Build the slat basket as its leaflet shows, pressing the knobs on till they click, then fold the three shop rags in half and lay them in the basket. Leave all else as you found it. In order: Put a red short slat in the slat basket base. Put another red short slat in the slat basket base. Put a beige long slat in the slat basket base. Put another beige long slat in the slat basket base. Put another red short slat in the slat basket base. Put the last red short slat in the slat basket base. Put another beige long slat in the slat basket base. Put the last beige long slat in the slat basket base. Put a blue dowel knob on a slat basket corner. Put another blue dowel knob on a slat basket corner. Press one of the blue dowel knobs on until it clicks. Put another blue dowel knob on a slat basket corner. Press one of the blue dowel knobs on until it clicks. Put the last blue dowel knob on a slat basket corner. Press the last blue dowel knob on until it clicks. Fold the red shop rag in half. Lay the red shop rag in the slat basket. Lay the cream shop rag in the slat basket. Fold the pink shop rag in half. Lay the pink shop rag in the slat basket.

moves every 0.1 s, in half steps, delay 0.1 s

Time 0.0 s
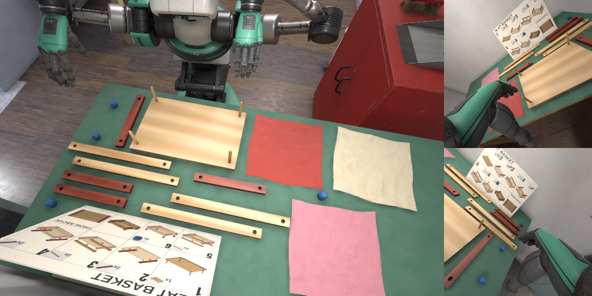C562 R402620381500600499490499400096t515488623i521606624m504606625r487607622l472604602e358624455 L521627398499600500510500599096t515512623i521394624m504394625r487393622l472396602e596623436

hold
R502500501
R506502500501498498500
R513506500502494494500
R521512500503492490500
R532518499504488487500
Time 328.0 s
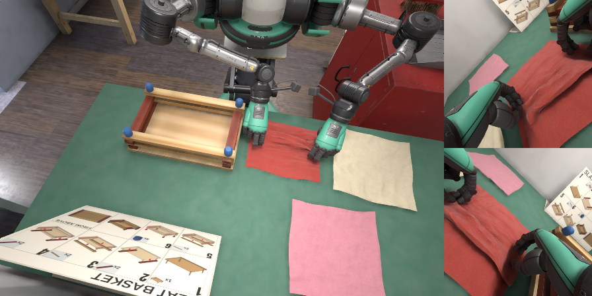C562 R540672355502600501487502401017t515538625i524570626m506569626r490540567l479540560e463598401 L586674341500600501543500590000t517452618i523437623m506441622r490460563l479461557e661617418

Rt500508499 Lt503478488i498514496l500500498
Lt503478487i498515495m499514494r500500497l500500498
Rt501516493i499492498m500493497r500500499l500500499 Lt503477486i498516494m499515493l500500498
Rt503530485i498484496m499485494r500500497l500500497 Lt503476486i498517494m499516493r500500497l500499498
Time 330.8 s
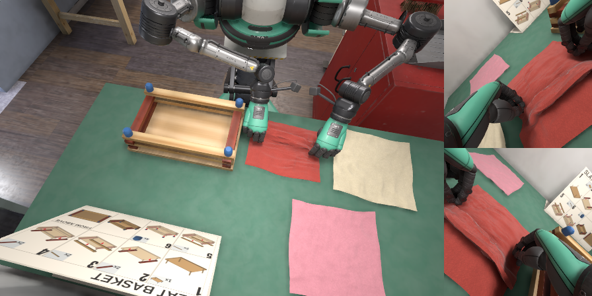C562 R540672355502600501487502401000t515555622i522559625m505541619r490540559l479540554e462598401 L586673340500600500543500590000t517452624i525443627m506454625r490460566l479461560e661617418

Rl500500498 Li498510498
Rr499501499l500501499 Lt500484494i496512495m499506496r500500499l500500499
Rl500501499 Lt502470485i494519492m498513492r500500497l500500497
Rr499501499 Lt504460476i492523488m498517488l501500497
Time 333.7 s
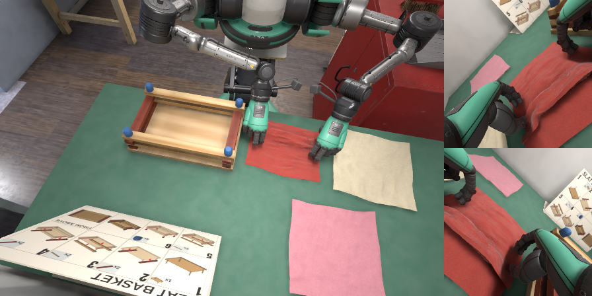C562 R540670355502600501487501401029t515525624i523569625m507569625r490540566l479539559e462598401 L586671341500600501543499590029t515475624i524431626m506431625r490460566l479461560e661617418

hold
R502498501t500498500i500502500m500501500 Lt500502500i500498500m500498500
L500498500
R500494500m500501500 L500494500
R500486500 L500486500
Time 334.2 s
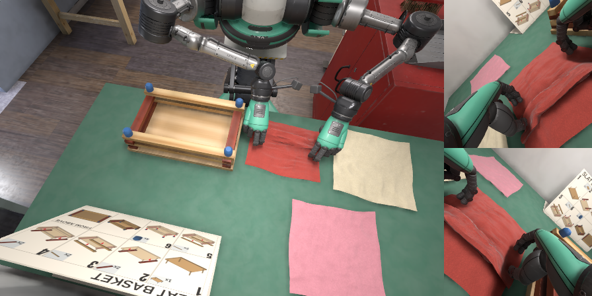C562 R540670355502600501487502401034t515522624i523572625m507571626r490540566l479539559e462598401 L586671341500600501543499590034t514478624i524428626m506428625r490460566l479461560e661617418

R500480500 L499480502
R500478500 L499476502
R500478500 L500478500
R500480500 L500480500
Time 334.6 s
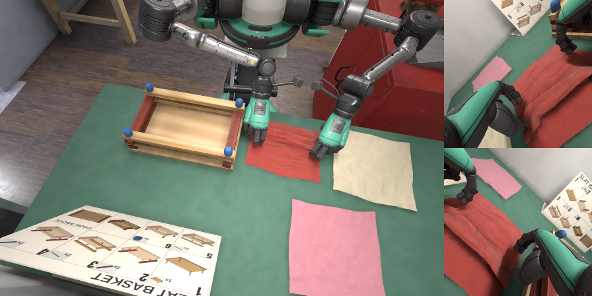C562 R540666355502600501487501401035t515522624i523572625m507572626r490540566l479539559e462596402 L586667341500600501543500590035t514478624i524428626m506428625r490460566l479461560e661616419

R500484500 L500486500
L500492500
R499496502
hold
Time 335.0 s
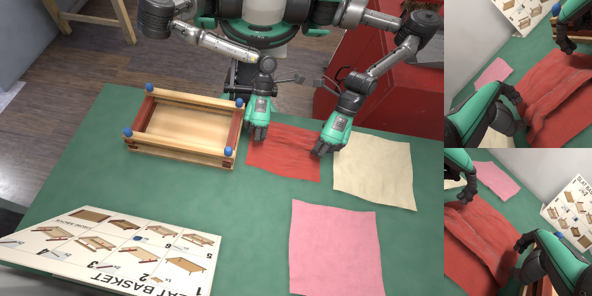C562 R540663355502600501487501401035t515522624i523572625m507572626r490540566l479539559e461595402 L586665341500600501543500590035t514478624i524428626m506428625r490460566l479461560e661615419

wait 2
R500500500 Lt500505501i499494501m500505497
Lt500515502i497483502m499518485
Lt501526500i494473500m499528465
Lt501528498i493474497m500520462
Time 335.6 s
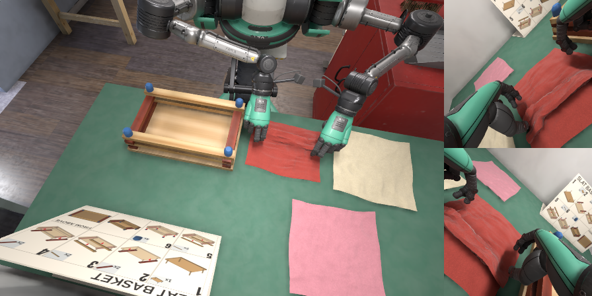C562 R540663355502600501487501401035t515522624i523572625m507572626r490540566l479539559e461595403 L586665341500600501543500590044t514487626i522416628m506441615r490460566l479461560e661615418

Lt501520497m501509467
Lm501502485
Li499498499m500502493
Lm500500497
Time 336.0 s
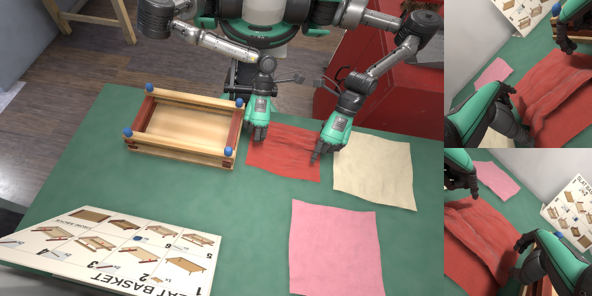C562 R540663355502600501487501401035t515522624i523572625m507572626r490540566l479539559e461595403 L586665341500600501543500590071t515512623i516395624m506457577r490460566l479461560e661615418

hold
Rt500495501i500506501m499495497
Rt500485502i497517502m498482485
Rt500474501i495527500m499476469
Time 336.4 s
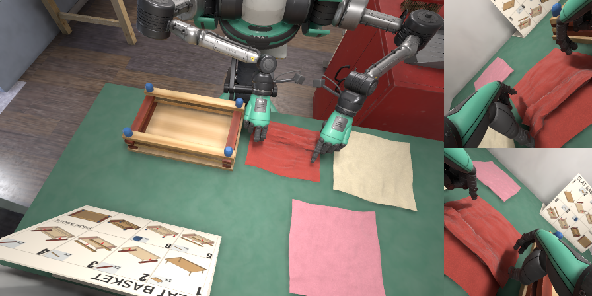C562 R540663355502600501487501401038t515519625i523576626m506568624r490540566l479539559e461595403 L586665341500600501543500590070t515512623i516398625m506456575r490460566l479461560e661615418

Rt500472498i493526497m501479456
Rt500480497m501489469
hold
Rm500499494
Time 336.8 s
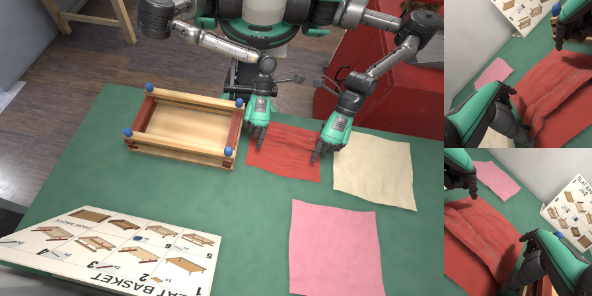C562 R540663355502600501487501401069t515490624i516604624m506543579r490540566l479539559e461595403 L586665341500600501543500590070t515512623i516398625m506456575r490460566l479461560e661615418

Ri499501500m500501496
hold
hold
Rt500503501i500498501 Lt500499500i500501500
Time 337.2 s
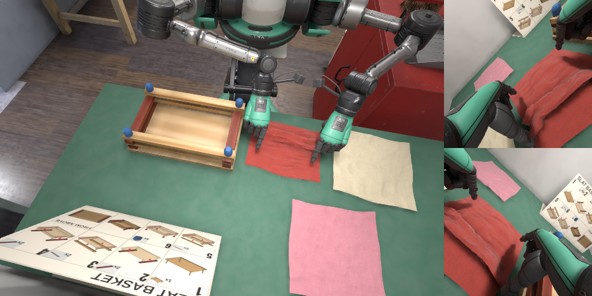C562 R540663355502600501487501401072t515488623i515605624m506544575r490540566l479539559e461595403 L586665341500600501543500590070t515512623i516398625m506456575r490460566l479461560e661615418

R501500502502500499500t500506502i500498501 L499500502502500499500t500498501i500502501
R501502502504500499500t500507502i500497501m500500499 L501502504504500499500t500495501
R501504502506500500500t500511502i500492502m500500497r500500498l500500499 L499502504505498497500t500492502i500502500m500500499l500500499
R501504502507498498500t500504500i500497501m501500500r499500500l500500501 L501502502505498497500t500496501i499500500l501500500
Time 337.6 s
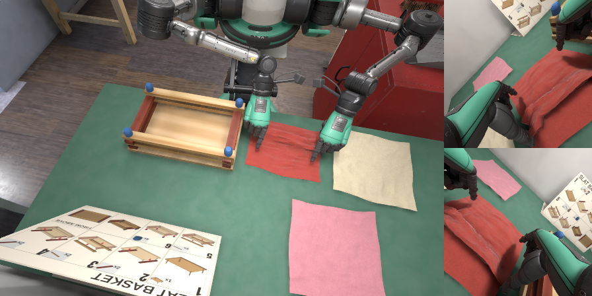C562 R540664355502600503487504401064t515494625i515601625m506544574r490540566l479539559e461596402 L586665341500600503543497590065t516508624i516400626m506456575r490460566l479461560e661615418

R503504503505498497500t500501500i500497501r499500500l501500500 L499502502505500497500t499495500i499504500
R501504502505500497500t500506501i500491502m500500499r500500499l501500499 L501502504505500497500
R501504502506500500500t500502499i500497499m499500500r501500500l501500500e504496499 L499502504507498498500t499497500m500500501
R501504502506500500500t500501499i500496499l500500501 L501504504t500496500i500502500
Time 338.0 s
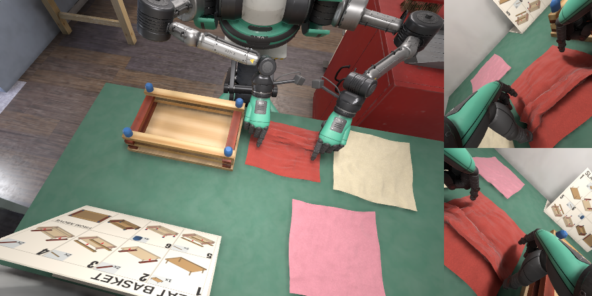C562 R540665356504600508488508401053t515500626i515593627m506544573r490540565l479539559e461597402 L586666342502600507542493590056t515502625i515405626m506456574r490460566l479461560e660615417

R503504503505498497500t500498499i500498498m500500501r500500501l500500501 L499504502505498497500t500496500i500503500
R503504503505498497500t500503499i500499499 L501504504507500498500
R501504502507500498500t500504500i500498500 L499502504507500498500t500497500
R501506502 L501506502i500502500
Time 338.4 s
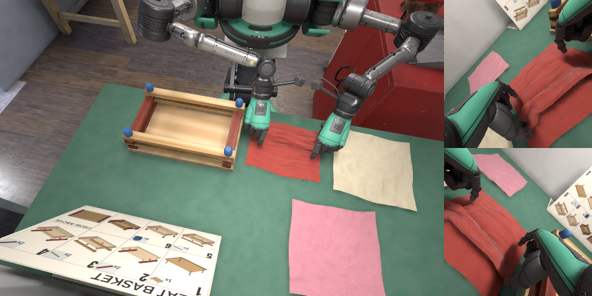C562 R541666357504599512489512401050t515502624i515591625m506544574r490540566l479539560e461597402 L586666343503599511542489590051t515498625i515408626m506456575r490460566l479461560e659615416

R501508502t500505500i500493500l500500499 L499508502
R501510502500498500500t500501500i500499500l500499500 L499512502
R499512502t500508500i500493500m500500499r500500499l500500499 L499512502t500496500i500502500m500500499
R500510500t500498500i500503500m500500501r500500501l500500501 L500510500t500499500i500499500
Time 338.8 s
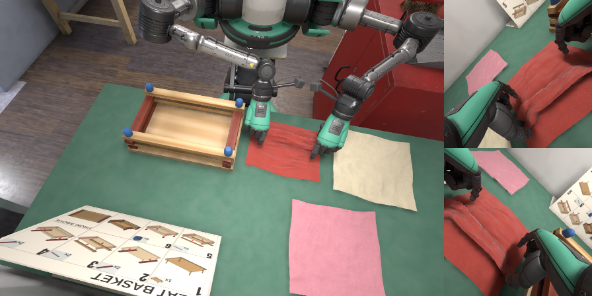C562 R541668357505599514490514402044t515506624i515587626m506544574r490540566l479539559e461598402 L586669343504599512541488590048t515496625i515410626m506456575r490460566l479461560e659615415

R500506500r500500501 L500506500t500497500i500502500
Rm500500501 Lt501489500i501511500m500500498r500500498l500500498
Lt500501500i500498500m500500501r500500501l499500500
R499500502r500500499 Li500497499m500500501r500500501
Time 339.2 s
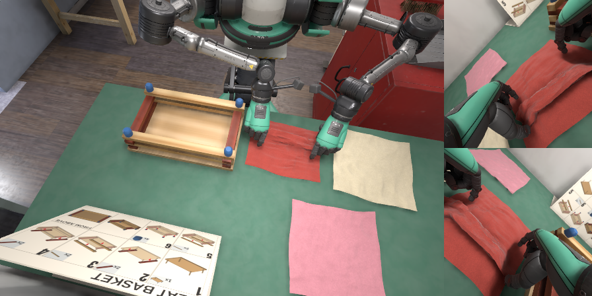C562 R541669357505599514490514402047t515504624i515589626m506544575r490540567l478539560e461598401 L586670343504599512541487590038t515489625i515416626m506456573r490460565l479461559e659616415

Ll500500501
hold
R500502500l500500499 L500502500
L500504500
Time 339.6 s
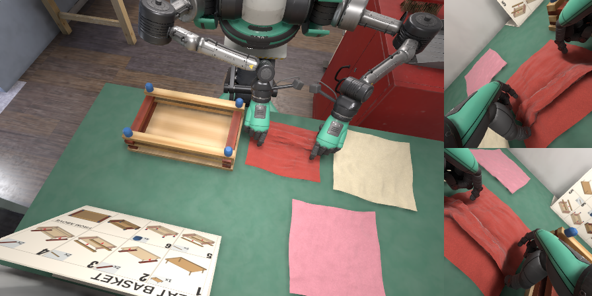C562 R541669357505599514490514402047t515504624i515589626m506544575r490540566l478539560e461599401 L586670343504599512541488590047t515495625i515411625m506456574r490460566l479461559e659615415

R500506500 L500506500
R500506500 L500506500
R499508502 L500506500
R501508502 L500506500
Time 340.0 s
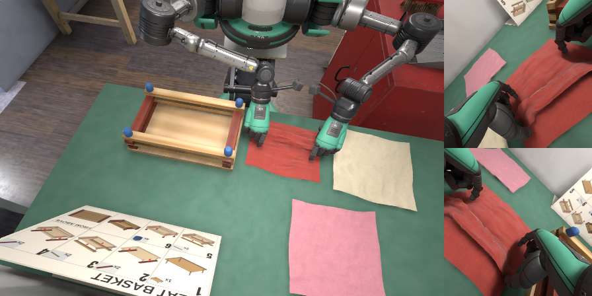C562 R541670357505599514490514402047t515504624i515589626m506544575r490540566l478539559e462599401 L586671343504599512541487590047t515495625i515411625m506456574r490460566l479461559e659616415

R501506502 L500506500
R499504502 L500506500
hold
L500504500502500499500
